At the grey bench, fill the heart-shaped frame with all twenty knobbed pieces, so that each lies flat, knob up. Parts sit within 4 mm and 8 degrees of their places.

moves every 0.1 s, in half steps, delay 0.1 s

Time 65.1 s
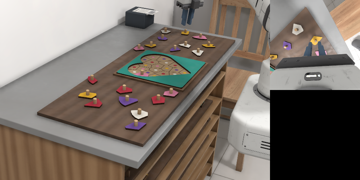C526 R565641711494599510585500552020e588561616

hold
R500498500
R500502500
R502512501
R505524503
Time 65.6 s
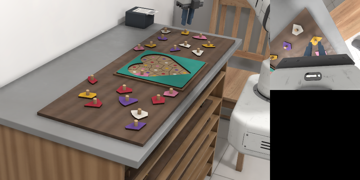C526 R565641711494599510585500552020e588562616

R504534505
R501534503500500500489
R500524500
R500510500
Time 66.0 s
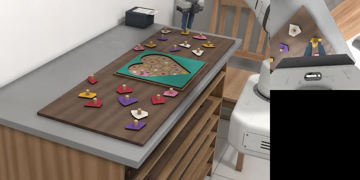C526 R565647712494599510585500552020e588566617

hold
hold
R500500500500500500497
hold
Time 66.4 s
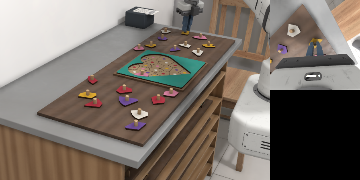C526 R565648712494599510585500552010e588566617

hold
R500488500
R500476500
R501458496
R499452487500498500500
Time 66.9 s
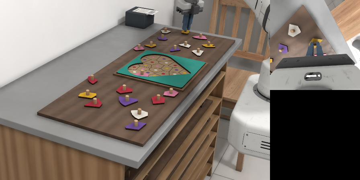C526 R565646712494599510585500552009e588565617

R495460468500494500500
R492478444500490500500
R489492413500486500500
R487496387500484500500
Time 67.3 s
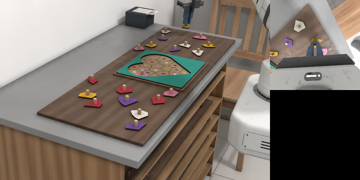C526 R565639706494599510583500555009e588552613

R484498371500480500500
R482500362498478499500
R483502361498478499500
R484502359498478499500
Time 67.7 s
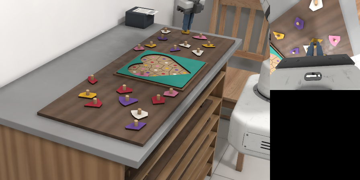C526 R561638682492599510575499566009e587529600

R484502359497478501500
R482502360497478501500
R483502361498478499500
R483502361498478499500
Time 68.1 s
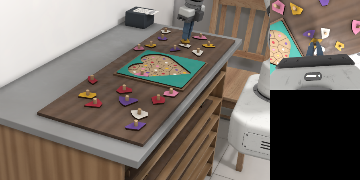C526 R558638654491599509565499576009e586514586

R483502361498478499500
R482500362497480501500
R483500365497480501500
R485502372498480499500
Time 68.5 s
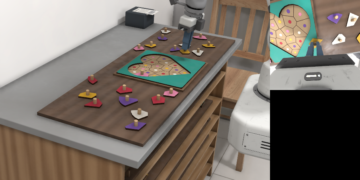C526 R554638626490599507553499585009e584505572

R486506392498482499500
R490510416500486500500
R494520448499492502500
R497528472
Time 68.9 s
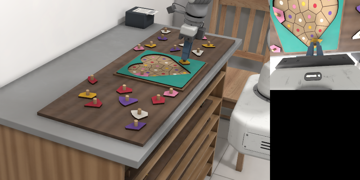C526 R552639604490599506542499591009e583500562

R498528492497498501500
R498520499
hold
R500502500
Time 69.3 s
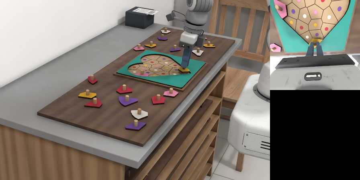C526 R551644601489599505540500592009e580502564

hold
hold
R500502500
R501504498
R501506498
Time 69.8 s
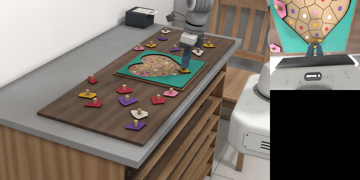C526 R551645601489599505540500592009e580502565

R501508498
R503508499
hold
R500500500
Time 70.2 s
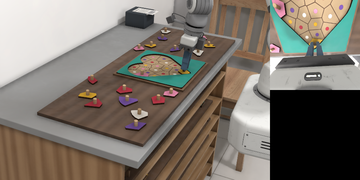C526 R552646600489599505540500592009e580502566

hold
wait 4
R502498501
R503498499
R503496499
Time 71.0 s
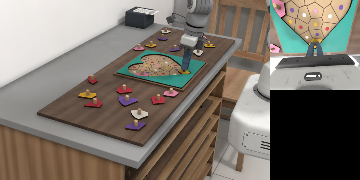C526 R552646601489599505540500592009e580502566

R504498498
R506498499
R506500499500498500500
R503502499
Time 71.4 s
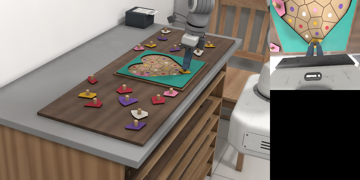C526 R552646600489599505540500592009e580502565

hold
hold
hold
R500500500500500500511
hold
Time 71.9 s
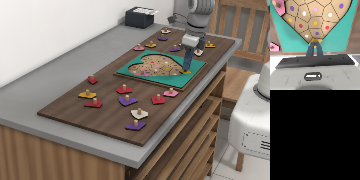C526 R553646600489599505539500592009e580502565

hold
hold
R501496498
R501486498
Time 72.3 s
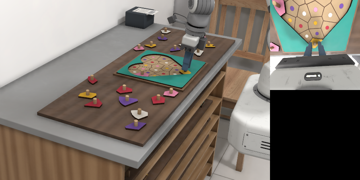C526 R553646600489599505539500592020e580502565

R502476501
R501470506501502498500
R502472516501504498500
R503482538499508497500
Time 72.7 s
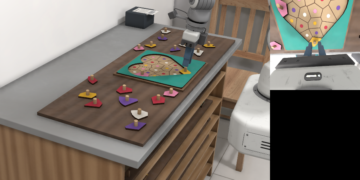C526 R553641601490599505540500592020e582500563

R508494563498512499500
R510500592498518496500
R511500612496522495500
R512498624496526495500
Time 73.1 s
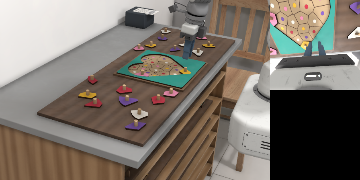C526 R554640615492600505548500588020e584502566

R513500630496526495500
R515500631499526494500
R515500631499526494500
R514500628496526495500
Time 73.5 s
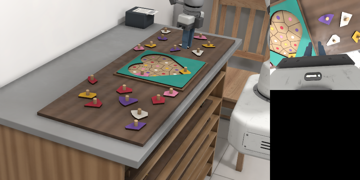C526 R557640641496600503563500577020e584510580

R512500624496526495500
R511502612498522496500
R510504592499518497500
R506506562498512499500
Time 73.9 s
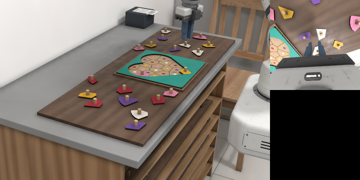C526 R560640664500600501575500566020e584522593

R504508537498508499500
R502506516
R501502506
hold
